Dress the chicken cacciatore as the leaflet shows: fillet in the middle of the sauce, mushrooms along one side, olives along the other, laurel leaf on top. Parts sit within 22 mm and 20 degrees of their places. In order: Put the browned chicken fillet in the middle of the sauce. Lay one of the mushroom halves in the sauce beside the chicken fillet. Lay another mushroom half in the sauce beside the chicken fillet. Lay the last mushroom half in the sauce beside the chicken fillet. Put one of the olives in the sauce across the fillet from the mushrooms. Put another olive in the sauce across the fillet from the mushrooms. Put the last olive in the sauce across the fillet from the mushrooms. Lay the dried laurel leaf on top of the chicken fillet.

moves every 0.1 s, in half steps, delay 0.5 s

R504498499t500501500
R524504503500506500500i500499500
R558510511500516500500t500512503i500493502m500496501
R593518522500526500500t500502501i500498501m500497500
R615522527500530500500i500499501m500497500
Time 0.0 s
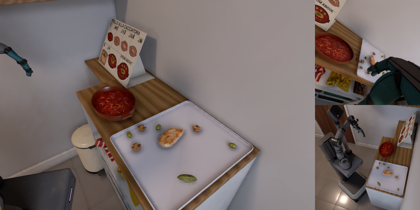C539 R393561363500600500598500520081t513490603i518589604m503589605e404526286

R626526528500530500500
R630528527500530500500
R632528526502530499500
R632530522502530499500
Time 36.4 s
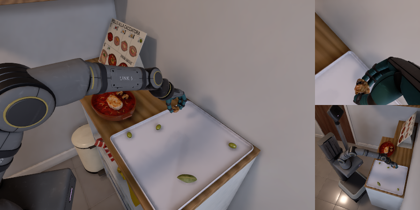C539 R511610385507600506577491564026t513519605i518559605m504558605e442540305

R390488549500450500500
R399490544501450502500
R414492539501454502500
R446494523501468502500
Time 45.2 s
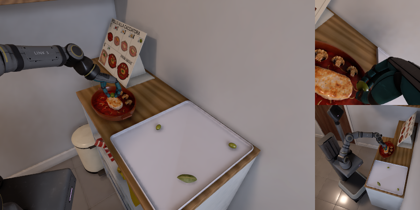C539 R450608403500600500597500523015t512525605i518554605m504553605e395543324

B532486569
B532486570
B530487566
B526489558
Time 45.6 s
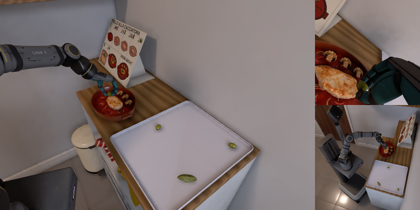C539 R444608407501600500594500533015t512525605i518554605m504553605e397543322

B520491545
B513494528
B506497512
hold
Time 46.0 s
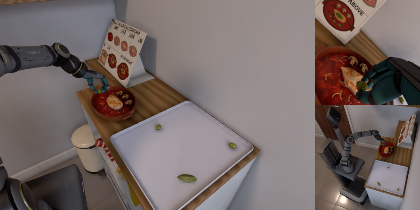C539 R432608412501600500586500551015t512525605i518554605m504553605e402543320

hold
hold
hold
R512526513
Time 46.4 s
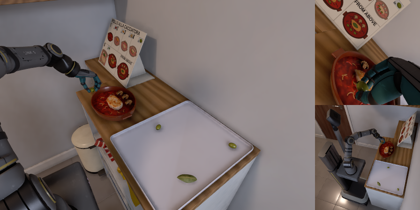C539 R426608414501600500581500559015t512525605i518554605m504553605e405543319

R523554526
R523574528501502502500
R519574521t501503499
R509562510
R505548503
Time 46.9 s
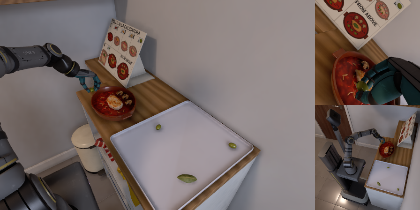C539 R426609414501600500581500559015t512525605i518554605m504553605e405544320

R504530499t500501500i500499500
R502516499t500499500i500501500m500501500
Rt500498500m500502500
Rt500497500i500502500m500503500
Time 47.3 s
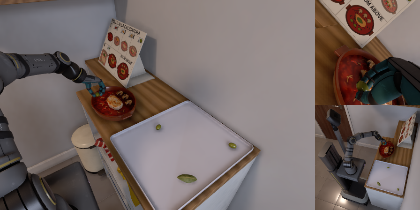C539 R429621418500600500581500558015t513526604i518554605m504553605e404550326

Rt500497500i500503500m500503500
Rt500497500m500503500
Ri500501500
R501496497t500498500i500501500m500503500
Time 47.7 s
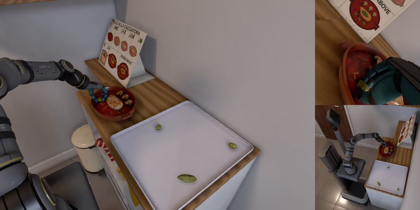C539 R429625418500600500581500558017t513525605i518555605m504553605e404551327

R501480497t500497500i500502500m500503500
R505460496500502500500t500498500
R518442490500512500500
R537436478500524500500
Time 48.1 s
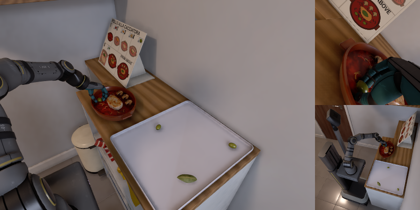C539 R429625418500600500581500558023t513521605i518557605m503557605e404551327

R563446460500536500500
R587464442500542500500
R603484433500544500500
R610496428498542501500
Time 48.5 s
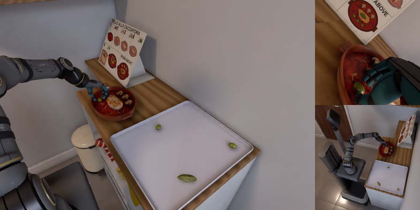C539 R430620418500600500583500556027t512519604i518559605m503559605e405549326

R612502428497542499500i499500500
R612504428497542499500
R609506426499544498500e513494500
R609506426500544500500e514496504
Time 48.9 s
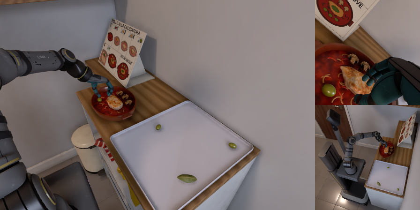C539 R443613409500600501593500536027t512519604i518559605m503560605e407544322

R609506426500544500500
R610506428500542500500
R608506429500542500500
R603506433500542500500
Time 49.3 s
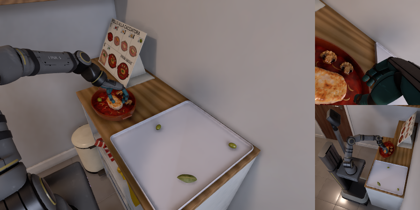C539 R464614395500600500600500508028t512519604i517560605m503560605e410542321

R594506437497544499500
R581504445499542498500
R554502464500528500500
R528500481500514500500
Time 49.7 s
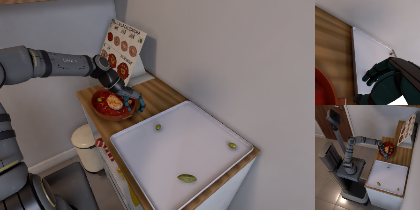C539 R480615384500600501599500486028t512519604i517560605m503560605e414541322

hold
hold
hold
hold
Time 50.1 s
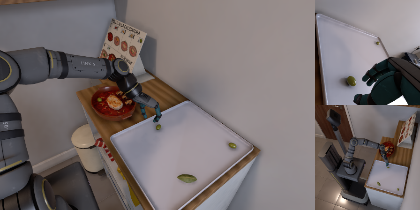C539 R494616374500600500593500462028t512519604i517560605m503560605e418543326

hold
R501500502
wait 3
R516520505500498500500
R529542512500496500500
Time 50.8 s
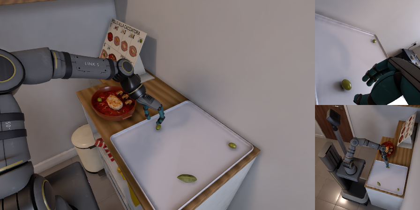C539 R495616373500600500592500461028t512519604i517560605m503560605e419543327

R531556513
R522556510500496500500
R511546503
R504536499
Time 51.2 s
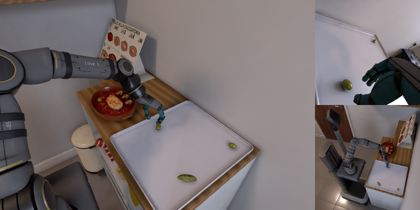C539 R496617374500600500592500461028t512519604i517560605m503560605e419544328

R503522497
hold
R502502499
Rt500503500i500497500m500497500
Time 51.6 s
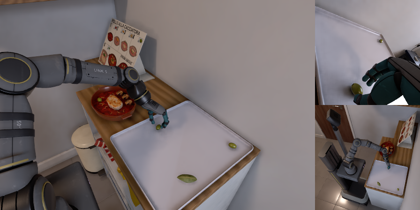C539 R499627376500600499593500463028t512519604i517560605m503560605e422549333

Rt500509500i500492500m500491500
Rt500506500i500494500m500495500
Rt501504500i500499500m500499500
Rt501504499i500499499m500500499
hold
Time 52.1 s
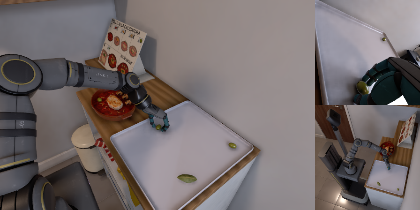C539 R499629376500600500593500463028t512519604i517559605m503560605e422550334

Ri500498500m500498500
hold
R502498499
R502480499
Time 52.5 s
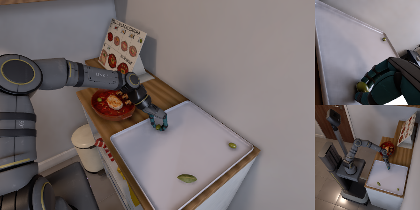C539 R499628376500600500593500463019t512523605i517555605m503555605e422549334

R500458500500498500500
R485434505499486498500
R464424511499474496500t500502500
R430430524498462494500
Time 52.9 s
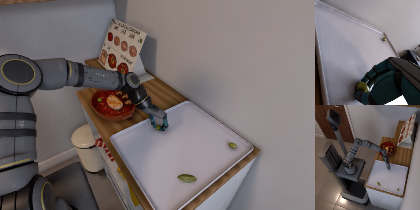C539 R499629376500600500593500463016t513525604i517553605m503553605e422550334

R399444533500456492500
R381462541499452490500
R373474544499452490500
R371482544500452492500e452492452
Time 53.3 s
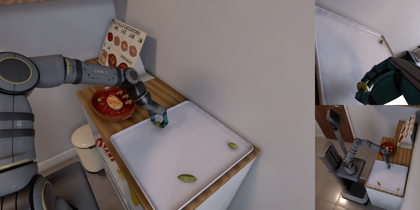C539 R497619377501600500595499470016t513525604i517553605m503554605e420545329

R370486547500452492500e465490454
R372486546501452491500e487484458
R371486544501452491500e501480462
R375484543504452492500e508482470
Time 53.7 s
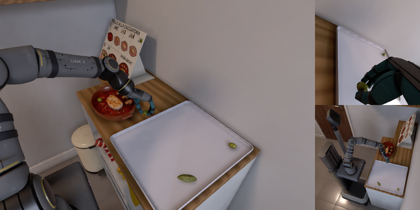C539 R478611384507600500600493497016t513525605i517553605m503554605e411539318

R377484542504452492500e501488477
R388486539505452494500e505490482
R405490532505454494500e506492486
R439492521503468497500
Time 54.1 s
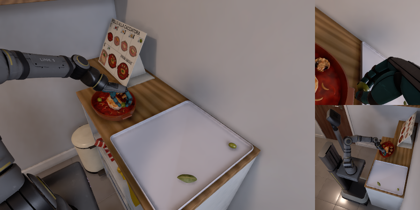C539 R458609391512599503597488522016t513525605i517553605m503554605e407537311

R471496509
hold
hold
hold
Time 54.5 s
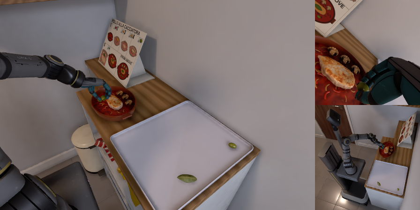C539 R436606400515598509584482551016t513525605i517553605m503554605e408535307

hold
hold
R504498499
hold
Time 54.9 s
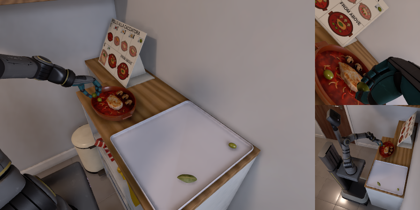C539 R432606401515598511580481557016t513525605i517553605m503554605e408535306

hold
R513528515
R520556530e486526544
R523576533e481534554
R516574524502500499500e481534546
R510562512
R505550503
R502532499t500501500
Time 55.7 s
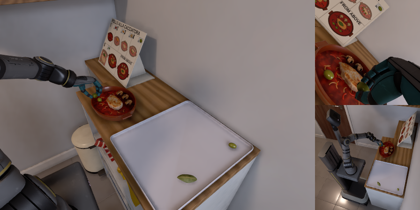C539 R433610403515598511580481557016t513525605i517553605m503554605e407537309

R502516499500500500500t500499500i500501500m500501500
Rt500498500i500502500m500502500
Rt500498500i500503500m500503500
R504500499t500497500i500503500m500503500
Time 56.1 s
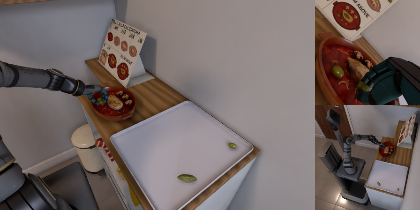C539 R435623407516598511580480557016t513525605i517553605m503554605e404542316

Rt500498500
hold
hold
hold
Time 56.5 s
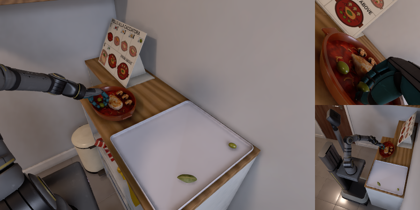C539 R435624407516598511580480557020t513523605i517556605m503556605e403543317

R502478499t500497500i500503500m500503500
R506456498m500504500
R524436490496500499500t500498500i500502500m500503500
R547434481489500499500m500501500
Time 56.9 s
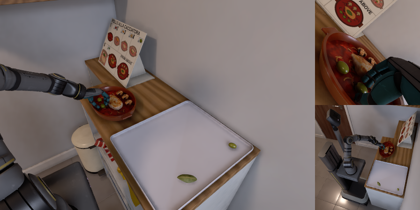C539 R435624407516598511580480557023t513522605i517557605m503557605e403543317

R580448467487498498500
R606466457484498497500
R623486449484496497500
R628496448484498497500
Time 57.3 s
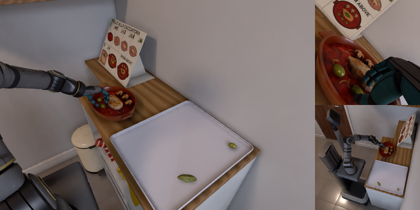C539 R436618406516598511580481557028t513519605i517560605m503560605e405540315

R630502447485496498500
R630504447487496498500
R630504445487494500500
R630504445489494499500
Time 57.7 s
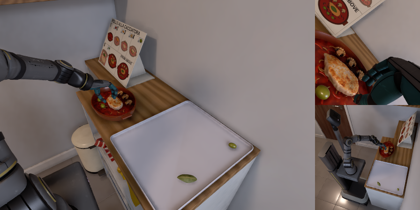C539 R452611399517598503579484559028t512519605i517560605m503560605e415534310

R630504445492492500500
R630506445494492500500
R630506445494490502500
R630504445496490501500
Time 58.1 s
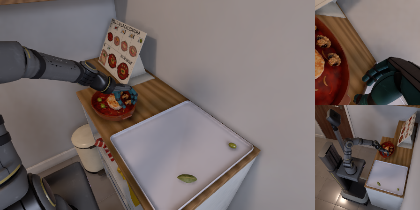C539 R477612388518598494577490563028t512519605i517560605m503560605e424531308

R631502445497488503500
R630504445499488504500
R629504443500488506500
R629504443502486506500
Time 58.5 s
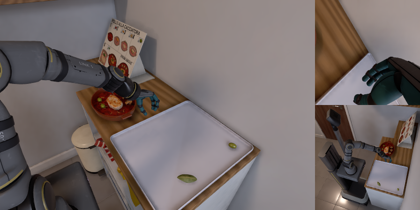C539 R496613380518598491574493567028t512519605i517560605m503560605e432530308

R630502441502486508500
R630502441505484509500
R632504440505484511500
R632504440505482511500
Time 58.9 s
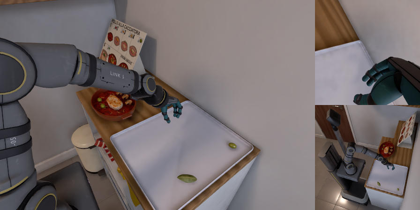C539 R520614369515598491569496573028t512519605i517560605m503560605e445530307

R630504441506482513500e601556473
R625504442508482512500e598568478
R614504448508482512500
R599506455506484513500
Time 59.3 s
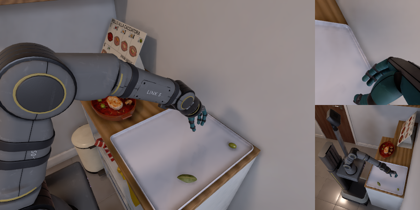C539 R540615361511599493563498578028t512519605i517560605m503560605e462534302

R567504467505488509500
hold
hold
R502498499
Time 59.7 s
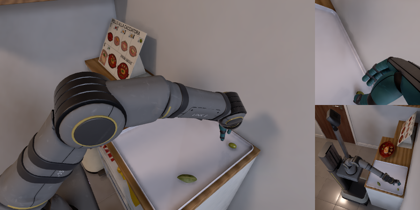C539 R563616350503600498553500585028t512519605i517560605m503560605e479545298

hold
hold
R500498500
hold
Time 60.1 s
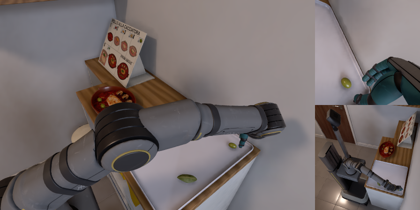C539 R569616347500600500549500587028t512519605i517560605m503560605e487554296

R498498501
R496498501
hold
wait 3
R494520514
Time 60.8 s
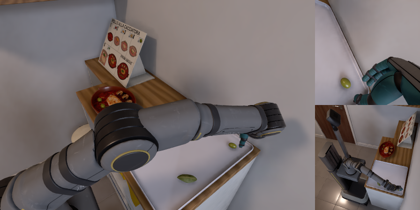C539 R569616347500600500549500587028t512519605i517560605m503560605e486554296

R487540531500502500500
R485556534500504500500
R490554522
R497548509
R499538503
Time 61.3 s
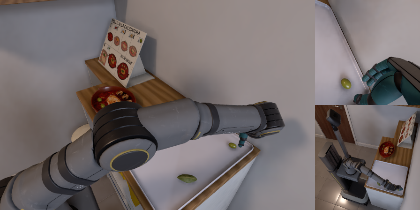C539 R569616347500600500549500587028t512519605i517560605m503560605e486554297

R500522500
hold
hold
Rt500504500i500497500m500497500
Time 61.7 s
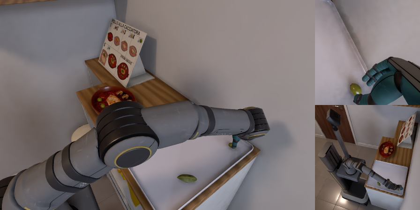C539 R567626352500600500551500586028t512519605i517560605m503560605e487556299

Rt500509500i500491500m500491500
Rt500504500i500496500m500497500
Rt500503499
Rt500504499i500498499m500499499
hold
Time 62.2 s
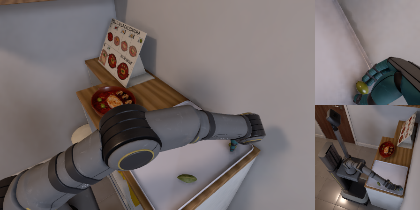C539 R567629352500600500551500586028t512519605i517560605m503560605e488557299

hold
hold
hold
R502502499
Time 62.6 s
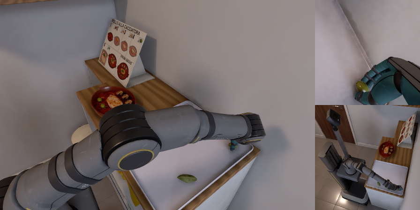C539 R567629352500600500551500586018t513525604i517555605m503556605e488557299

hold
hold
R500482500
R498462501500502500500
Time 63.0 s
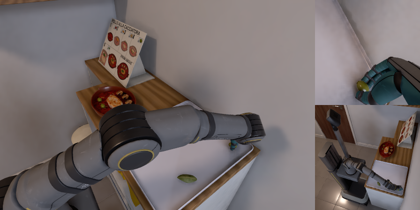C539 R567629352500600500551500586016t513526604i518554605m503554605e488557299

R487438506499504498500
R471428513501506496500
R439434527502510493500
R412448542501512491500
R392466550501514491500
R384478553501514491500
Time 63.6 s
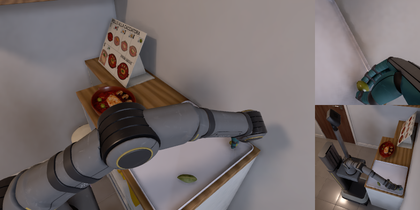C539 R566624352500600500552500586016t512526604i518554605m503554605e486554299

R382488553502514493500
R382490553502512493500
R381492556500512494500
R381492556500512494500
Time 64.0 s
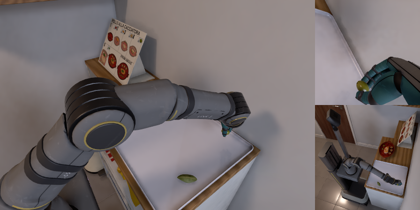C539 R551613360506600501558496581016t512526604i518554605m503554605e474541300

R381492556501512496500
R383492555501512497500
R381492554501512497500
R381492554501512497500
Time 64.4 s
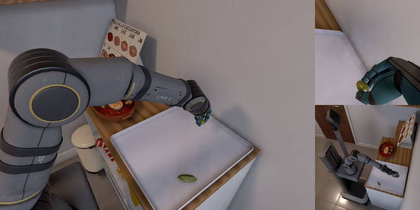C539 R531612370511599501564492576016t512526604i518554605m503554605e458533303

R379492550502512499500
R378492544502510499500
R375494537503510501500
R372494531503510501500e442500489
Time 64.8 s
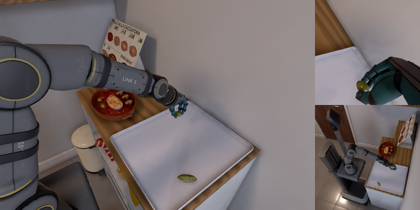C539 R513611378513599501569490572016t512526604i518554605m503554605e444530306

R372494525503510503500e449500484
R372494519503508503500
R372494513504508505500
R373494508504508505500
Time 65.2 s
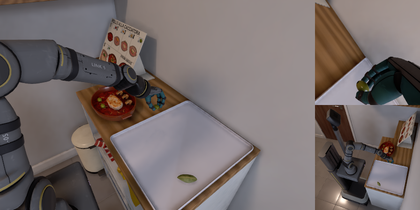C539 R492610386514599501573489567016t512526604i518554605m503554605e432529307

R375494508504508505500
R380494506504508505500
R390496505504508507500
R407496504502506508500t501502500
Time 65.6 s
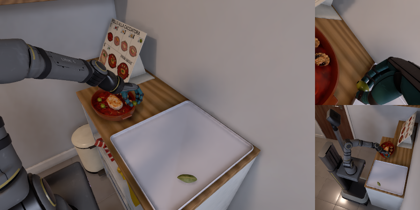C539 R467609391512599502577489562016t512526604i518554605m503554605e424529304

R440496502502504506500
R471498501
hold
hold
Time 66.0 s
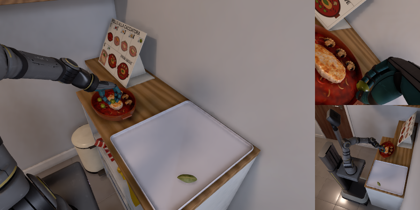C539 R448608392510599504580490559016t512526604i518554605m503554605e419529302

hold
hold
hold
R504498499
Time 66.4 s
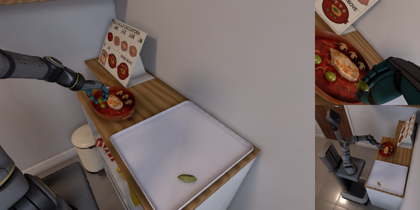C539 R440608393508600505582491557016t513526605i518554605m503554605e417530302

R506498498
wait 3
R507528515500502500500
R513556527
R514576531502502499500
R513574521502502499500
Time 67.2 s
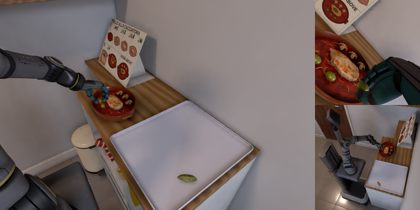C539 R440607393508600505581491557016t513526605i518554605m503554605e418530302

R507562510
R505550503i500499500
R502532499t500501500
R502516499t500499500i500501500m500501500
